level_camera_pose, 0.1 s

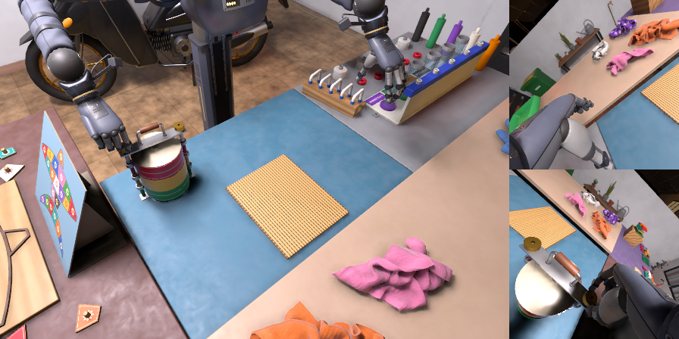R -342 589 575, -1 100 0, 68 1 -73, 12, tips 9 27 125, 21 63 125, 7 45 69, -10 42 62, -22 41 55. L 341 525 747, 0 100 0, -56 0 83, 96, tips 15 12 123, 21 -106 124, 4 -106 125, -13 -107 122, -28 -104 102. Base. Camera 818, 1 76 65, 100 -1 0
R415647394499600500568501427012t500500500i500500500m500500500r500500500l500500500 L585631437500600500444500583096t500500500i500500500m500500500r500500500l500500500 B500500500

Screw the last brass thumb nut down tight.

R415647394499600500568501427000t510516495i497487495m500500499
